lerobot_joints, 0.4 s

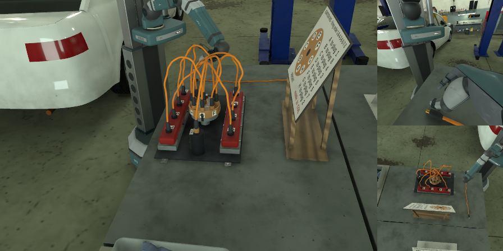R joints 4 64 65 102 -119, 496 -71 914, -48 -49 -73, -66 75 -8, 17, tips 15 24 124, 15 68 125, 6 44 75. Torso joints 664. Base. Camera 1786 -1186 1660, -65 52 -55, 66 75 -7
{"j1.pos": 4.5, "j2.pos": 64.3, "j3.pos": 65.1, "j4.pos": 101.6, "j5.pos": -119.0, "grip.pos": 17, "thumb_x.pos": 15.2, "thumb_y.pos": 24.4, "thumb_z.pos": 124.2, "index_x.pos": 15.4, "index_y.pos": 68.2, "index_z.pos": 125.0, "middle_x.pos": 6.2, "middle_y.pos": 44.1, "middle_z.pos": 74.7, "t1.pos": 664.4, "forward.pos": 0.0, "left.pos": 0.0, "turn_left.pos": 0.0}

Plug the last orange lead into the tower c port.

{"j1.pos": 3.8, "j2.pos": 69.4, "j3.pos": 60.1, "j4.pos": 105.3, "j5.pos": -121.1, "grip.pos": 18, "thumb_x.pos": 15.3, "thumb_y.pos": 24.3, "thumb_z.pos": 124.2, "index_x.pos": 15.2, "index_y.pos": 68.4, "index_z.pos": 125.0, "middle_x.pos": 6.1, "middle_y.pos": 44.0, "middle_z.pos": 74.5, "t1.pos": 664.3, "forward.pos": 0.0, "left.pos": 0.0, "turn_left.pos": 0.0}
